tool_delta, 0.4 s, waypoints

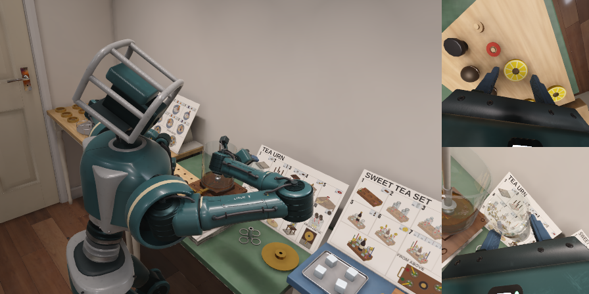R 146 587 1029, 53 41 74, 67 -74 -7, 57. L -207 849 1276, 0 100 -1, -100 0 3, 67. Base. Camera 907, 3 45 89, 100 -7 0

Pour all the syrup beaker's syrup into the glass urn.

R405459489514495527490 L500500500
